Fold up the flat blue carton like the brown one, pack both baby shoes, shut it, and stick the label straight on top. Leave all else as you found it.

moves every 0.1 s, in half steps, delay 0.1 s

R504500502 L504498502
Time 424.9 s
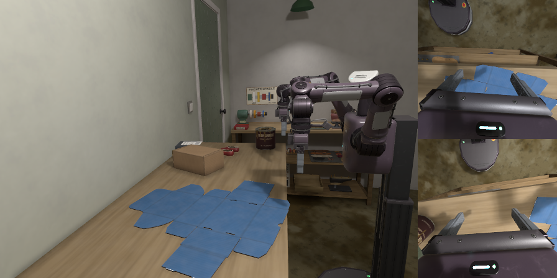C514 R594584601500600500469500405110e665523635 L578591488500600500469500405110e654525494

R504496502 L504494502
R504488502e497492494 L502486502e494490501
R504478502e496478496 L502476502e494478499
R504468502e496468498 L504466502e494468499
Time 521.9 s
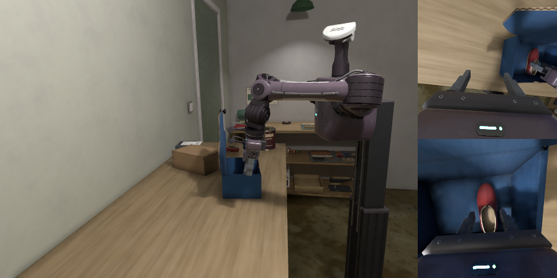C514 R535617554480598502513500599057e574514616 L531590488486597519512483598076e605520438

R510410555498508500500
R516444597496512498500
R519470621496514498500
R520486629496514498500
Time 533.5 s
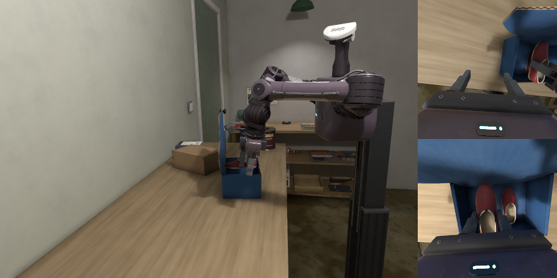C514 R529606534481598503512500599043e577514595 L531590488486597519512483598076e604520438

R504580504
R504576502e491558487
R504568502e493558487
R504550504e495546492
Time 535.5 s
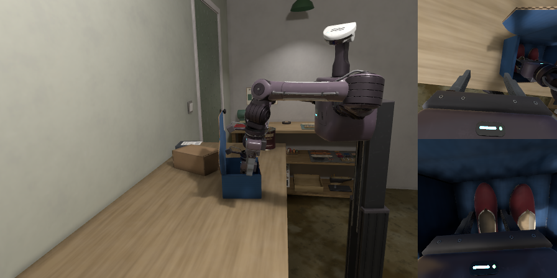C514 R529629535480598503512500599061e574530594 L531590488486597519512483598076e605520438

R504474502
R504452504
R508452517
R510464533
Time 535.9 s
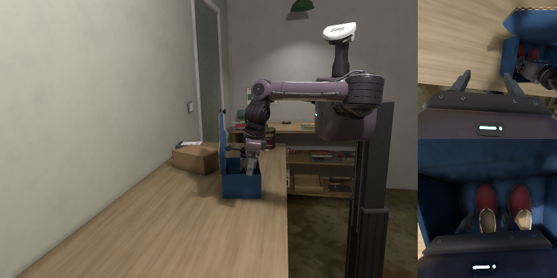C514 R529623535480598502512500599061e574526597 L531590488486597519512483598076e605520438

R511480547
R514492555
R512498557
R514502557
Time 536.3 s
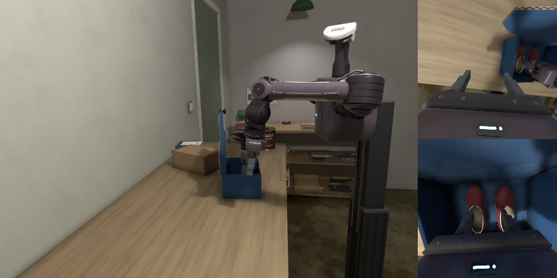C514 R532619545480598502512500599061e572522608 L531590488486597519512483598076e604520438

R513514549
R512526537
R508540521
R503546508
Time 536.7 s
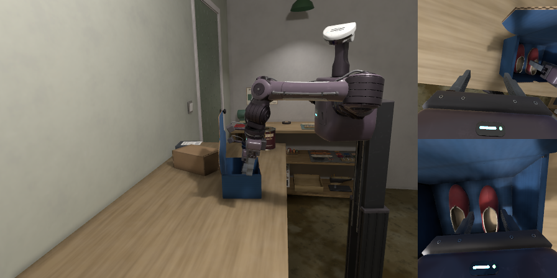C514 R534623554480598502512500599061e571524615 L531590488486597519512483598076e605520438

R502530502
R502508502
hold
R504498504500500500479
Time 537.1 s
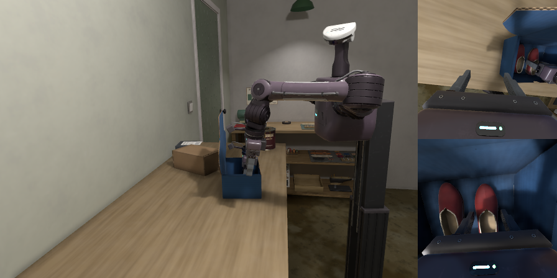C514 R534629554480598503512500599061e571527615 L531590488486597519512483598076e605520438

hold
hold
hold
hold
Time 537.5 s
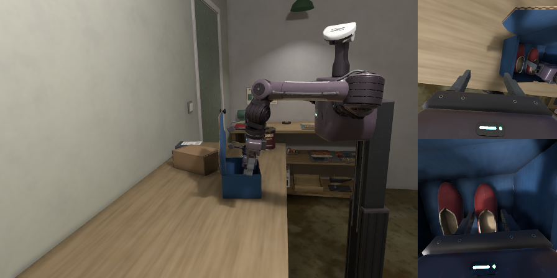C514 R534629555480598503512500599051e571527615 L531590488486597519512483598076e605520438

hold
R502498502
R498498502
R494496501
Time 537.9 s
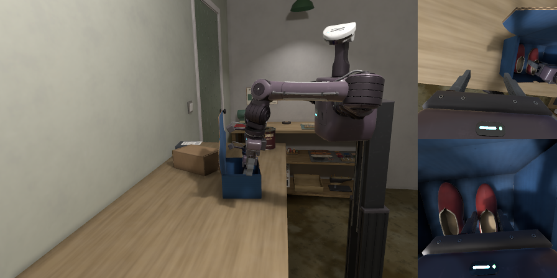C514 R533629554480598503512500599044e571527615 L531590488486597519512483598076e605520438

R492498501500500500495
R492500501500500500514
R496500502
hold
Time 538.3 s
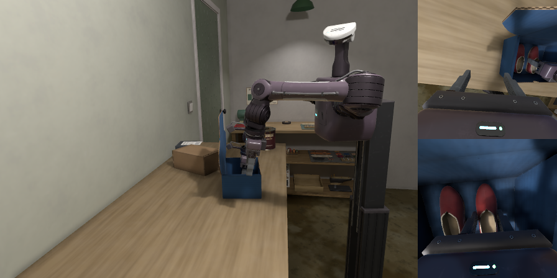C514 R531629554481598503512500599044e571527614 L531590488486597519512483598076e605520438

hold
hold
hold
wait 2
R504460502
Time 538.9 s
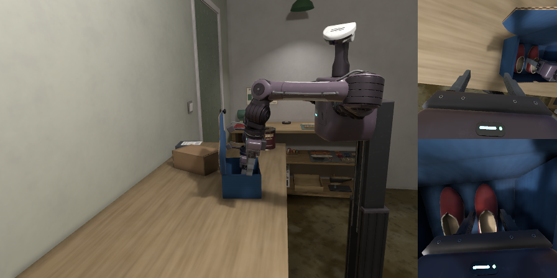C514 R531629554481598503512500599058e571527614 L531590488486597519512483598076e605520438

R507424493498500504518e506456501 L501490508502500498518
R524420461503500526500e511448473 L493452531507502493500
R545434433507500548500e517456432 L486412554515504488500e462444538
R558448440506500558500e521466415 L482394562519504486500e460422555
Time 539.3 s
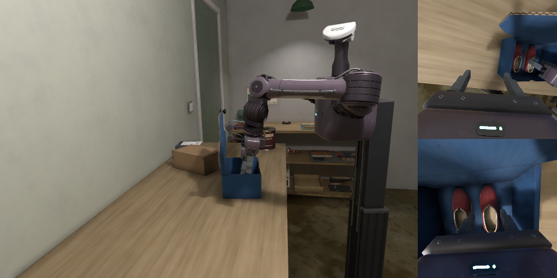C514 R533617551472596503512500599063e572519613 L530586491489597522512480597076e602518440

R556460464506500556500 L481390564521504486500e463416564
R535476488504500536500 L477390567521504486500e466418574
R512492501 L473392569519504486500e464428582
L463396570519502490500e467438586
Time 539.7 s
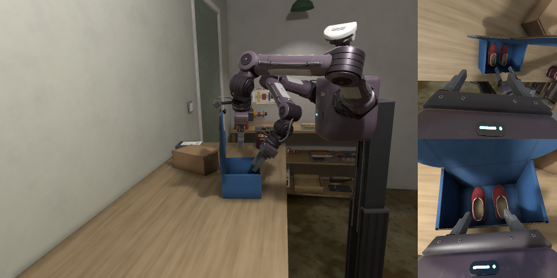C514 R544608540439579507512500599076e577513596 L524559506502592538512462592094e594496457

L453408567519500494500e465454584
L436450563518500498500
L430496558516500498500
L455512533510500499500
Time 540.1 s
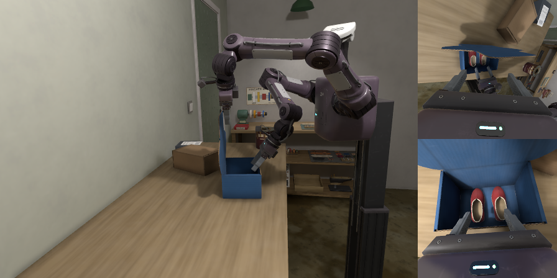C514 R543608542439579508512500599076e577513596 L511544521506586550510450586094e584491475

L487508509
hold
hold
hold
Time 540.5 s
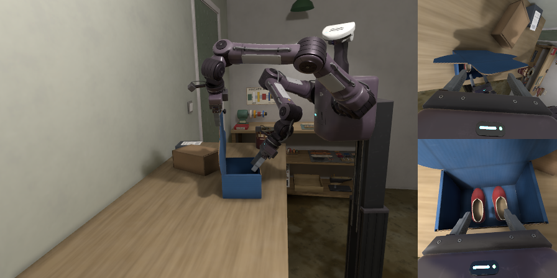C514 R543608541439579508512500599076e577513596 L507545523507585553510447584094e583492476

L505500506
L503502506
R498500504 L503504506
hold
